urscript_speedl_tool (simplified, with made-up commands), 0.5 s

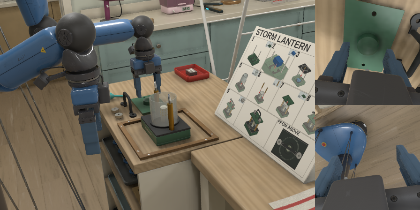R -165 379 720, 1 100 0, 10 0 -99, 94. L -70 488 1230, 0 100 0, -94 0 -35, 59. Base. Camera 539, -3 40 92, 100 8 0

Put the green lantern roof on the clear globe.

right: speedl(in_tool([0.000, 0.000, 0.000, 0.00, 0.00, 0.00]), a=5)
right: rq_move(0)
left: speedl(in_tool([0.001, 0.001, 0.043, 0.00, 0.00, 0.00]), a=5)
left: rq_move(95)
set_base([0.000, 0.000, 0.000])
